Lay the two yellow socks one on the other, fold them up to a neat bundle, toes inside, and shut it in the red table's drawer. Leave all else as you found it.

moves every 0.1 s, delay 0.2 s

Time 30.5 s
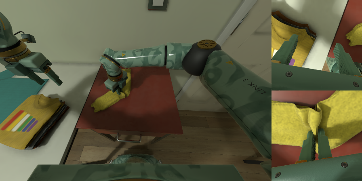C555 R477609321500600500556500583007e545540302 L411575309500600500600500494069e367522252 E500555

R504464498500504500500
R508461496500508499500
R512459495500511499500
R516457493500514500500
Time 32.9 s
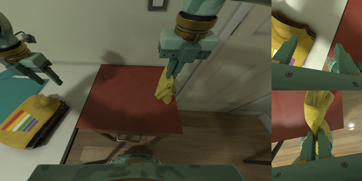C555 R528555300500600500600500494007e599513288 L411575310500600500600500494069e367522252 E500555

hold
hold
R496502500500500499500
R491505500
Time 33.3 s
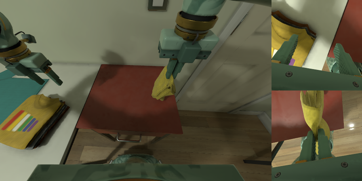C555 R528555300500600500600500494007e599513289 L411575310500600500600500494069e367522252 E500555

R484509500500500497500
R478513501500500496500
R471518501500500496500
R468521501500501496500
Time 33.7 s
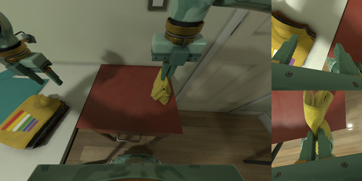C555 R523558300503600500600497494007e594513291 L411575310500600500600500494069e367522252 E500555

R467522501500500495500
R467522501500500495500
R467523501500500495500
R468524501500500496500
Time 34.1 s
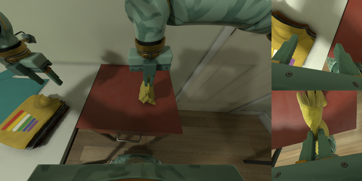C555 R510567301510599499599490494007e579515298 L411575310500600500600500494069e367522252 E500555

R469526501501500496500
R470527501501500497500
R471528501500500497500
R473529501500500497500
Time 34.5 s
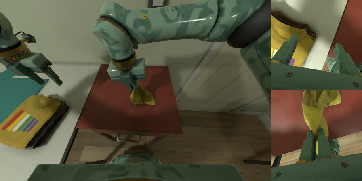C555 R496578301517599499598483494007e561519301 L411575310500600500600500494069e367522252 E500555

R474529501500500497500
R475528501501500497500
R476527501501500498500
R477526501500500498500
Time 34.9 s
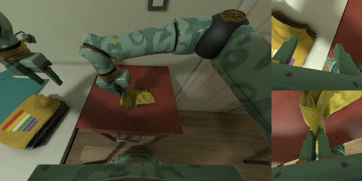C555 R485590302522597498597478494007e546526301 L411575310500600500600500494069e367522252 E500555

R479526501
R482524501500500499500
R486520501
R489516500501500500500
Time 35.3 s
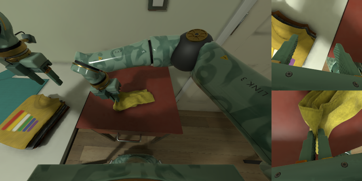C555 R475602303525597498597475494007e533533298 L411575310500600500600500494069e367522252 E500555

R493511500
R497506500501500500508
R499502499
hold
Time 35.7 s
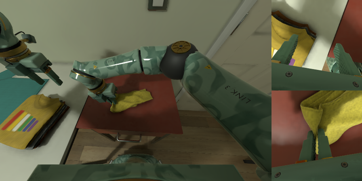C555 R471608303526597498596474494008e527538296 L411575310500600500600500494069e367522252 E500555

hold
R500500500500500500515
hold
hold
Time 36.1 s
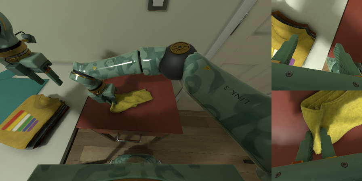C555 R471608303526597499596474494027e527538296 L411575310500600500600500494069e367522252 E500555

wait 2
R499496500
R497491500500500501500
R495484500500500502500
R495478500500500503500
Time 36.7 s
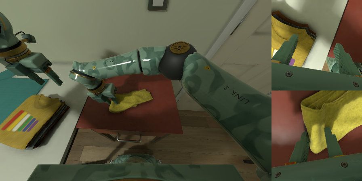C555 R471608303526597499596474494030e526538296 L411575310500600500600500494069e367522252 E500555

R497472500500500504500 L503500499
R503468500500500504500e514486506 L507500500
R515471499500500505500e527487510 L515501501
R527478499500500505503e539490513 L523503501
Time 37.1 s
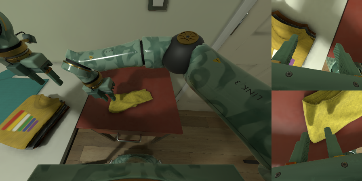C555 R469598303521598499598479494030e528533296 L412575309500600500600500494069e367522252 E500555

R540485498500500504500 L532504501e512488520
R549492498500500503500 L539506502e516485525
R553495498500500503500 L542506503
R555496498499500503500 L543506502
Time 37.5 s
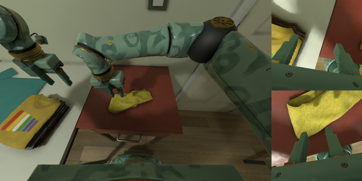C555 R482589303514599500599486494033e543529301 L423577310500600500600500494069e370519258 E500555

R555496498499500502500 L543506502
R555496497499500502503 L543506502501500500500
R555496497500500502500 L543506503
R556496497500500503500 L544506503
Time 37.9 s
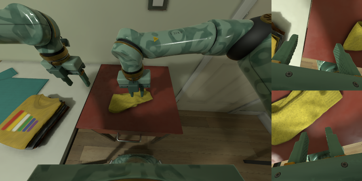C555 R504587302510600500599490494033e568528302 L441580311500600500600500494069e380513270 E500555

R556497497499500503500 L544506503
R555497498499500502503 L543505503
R555496498500500502500 L542506502
R554496498500500502500 L542506502
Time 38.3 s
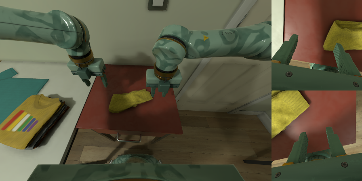C555 R527586301505600500600495494039e593528295 L459583312499600500600501494069e393510283 E500555

R549497497499500502500 L538505502
R541497498499500502500 L532504502
R530498499 L523503501
R520498499500500500500 L515502500
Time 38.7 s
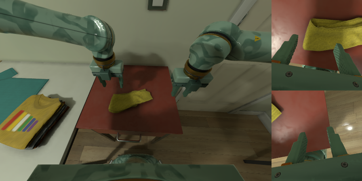C555 R548584301501600500600499494039e615528280 L476585313499600500600501494069e408509292 E500555

R510499499
L502500500
hold
hold
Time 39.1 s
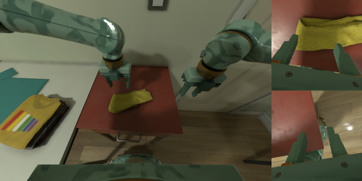C555 R556584300500600500600500494039e622528272 L481586314500600500600500494069e415509295 E500555

hold
hold
L499499500
L498499500
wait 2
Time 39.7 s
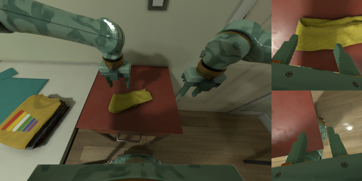C555 R556584300500600500600500494039e622528272 L481586314500600500600500494069e415509295 E500555

hold
L502503498500498500500
L504506497500496500500
L507510496500492500500
L509514494500489500500
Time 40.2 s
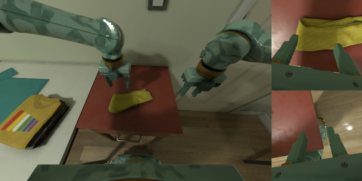C555 R556584300500600500600500494039e622528272 L481587314500600500600500495069e415509295 E500555

L511519492500486500500
L513522492500484500500
L513524493501485500500
L510525494501488500500
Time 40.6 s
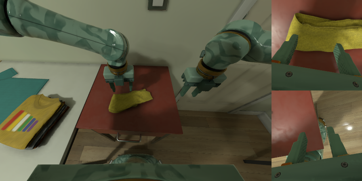C555 R556584300500600500600500494039e622528272 L485593312500600500599500510069e420510297 E500555

L507524495500491500500
L504522497500494499500
L502519498
L500516499
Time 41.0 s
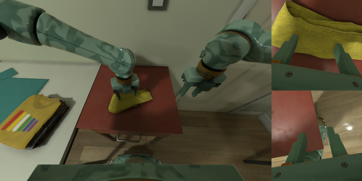C555 R556584300500600500600500494039e622528272 L489603309499600500596501528069e426514299 E500555

L500510499
L500505500
L500503499
hold
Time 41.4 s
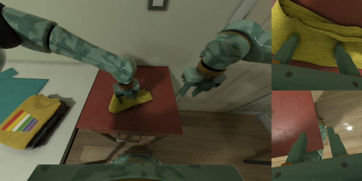C555 R556584300500600500600500494039e622528272 L490610309500600500595500531069e428519301 E500555

L500501499500500501500
L500501499500500501490
hold
L499502499
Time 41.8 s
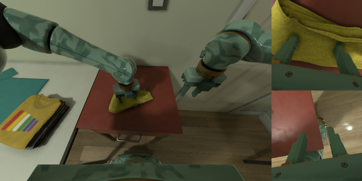C555 R556584300500600500600500494039e622528272 L490610309500600500595500531069e428519301 E500555

L499502500500500500497
hold
hold
L499502499499500501490
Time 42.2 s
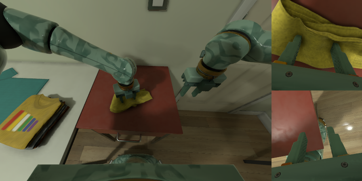C555 R556584300500600500600500494039e622528272 L490610309501600501595499531057e428519301 E500555

hold
hold
hold
L499502499500501501490
L499502499500501501490
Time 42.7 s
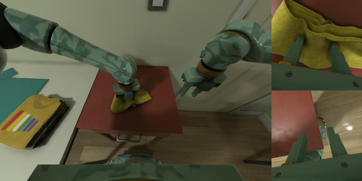C555 R556584300500600500600500494039e622528272 L490610309500600500595500531047e428519301 E500555

L499502499500500500497
hold
hold
hold
